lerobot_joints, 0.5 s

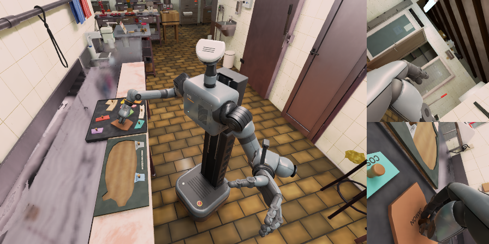R joints -28 40 27 123 65 -60 -60, 429 -489 38, 37 -30 -88, 70 71 6, 7, tips 16 34 123, 25 59 125, 6 58 124, -13 40 61. L joints -17 24 66 137 -129 43 -93, 396 504 436, 97 -18 17, -16 -98 -12, 96, tips 17 13 122, 29 -106 123, 6 -107 125, -18 -107 121. Torso joints 710. Base. Camera 638 558 874, -45 -60 -66, -80 60 -1
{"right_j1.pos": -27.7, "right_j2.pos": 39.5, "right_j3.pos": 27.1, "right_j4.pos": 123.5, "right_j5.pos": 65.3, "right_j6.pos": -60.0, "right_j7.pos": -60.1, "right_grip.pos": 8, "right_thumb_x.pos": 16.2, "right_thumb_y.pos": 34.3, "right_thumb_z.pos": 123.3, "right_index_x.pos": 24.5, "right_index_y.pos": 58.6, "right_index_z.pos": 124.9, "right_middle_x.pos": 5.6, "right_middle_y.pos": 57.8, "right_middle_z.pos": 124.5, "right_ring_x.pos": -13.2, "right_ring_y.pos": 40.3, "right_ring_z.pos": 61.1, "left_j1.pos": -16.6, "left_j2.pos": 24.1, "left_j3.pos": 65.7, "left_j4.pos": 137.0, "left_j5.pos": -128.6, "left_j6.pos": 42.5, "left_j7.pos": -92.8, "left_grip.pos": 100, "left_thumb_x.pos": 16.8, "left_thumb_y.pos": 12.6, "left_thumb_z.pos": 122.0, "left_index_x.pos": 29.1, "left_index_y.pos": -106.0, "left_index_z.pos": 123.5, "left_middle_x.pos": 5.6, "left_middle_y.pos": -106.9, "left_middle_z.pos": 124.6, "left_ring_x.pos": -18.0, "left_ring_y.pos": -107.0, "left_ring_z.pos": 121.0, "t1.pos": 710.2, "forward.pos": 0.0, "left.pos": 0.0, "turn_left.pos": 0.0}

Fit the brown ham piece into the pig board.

{"right_j1.pos": -25.0, "right_j2.pos": 44.6, "right_j3.pos": 30.0, "right_j4.pos": 128.5, "right_j5.pos": 69.5, "right_j6.pos": -65.9, "right_j7.pos": -55.1, "right_grip.pos": 0, "right_thumb_x.pos": 18.2, "right_thumb_y.pos": 46.1, "right_thumb_z.pos": 120.2, "right_index_x.pos": 24.5, "right_index_y.pos": 52.7, "right_index_z.pos": 122.9, "right_middle_x.pos": 5.6, "right_middle_y.pos": 53.4, "right_middle_z.pos": 122.0, "right_ring_x.pos": -13.3, "right_ring_y.pos": 41.3, "right_ring_z.pos": 57.2, "left_j1.pos": -16.5, "left_j2.pos": 24.2, "left_j3.pos": 65.6, "left_j4.pos": 137.0, "left_j5.pos": -128.7, "left_j6.pos": 42.5, "left_j7.pos": -92.8, "left_grip.pos": 100, "left_thumb_x.pos": 16.8, "left_thumb_y.pos": 12.6, "left_thumb_z.pos": 122.0, "left_index_x.pos": 29.1, "left_index_y.pos": -105.9, "left_index_z.pos": 123.5, "left_middle_x.pos": 5.6, "left_middle_y.pos": -106.9, "left_middle_z.pos": 124.6, "left_ring_x.pos": -18.0, "left_ring_y.pos": -107.0, "left_ring_z.pos": 121.0, "t1.pos": 710.3, "forward.pos": 0.0, "left.pos": 0.0, "turn_left.pos": 0.0}
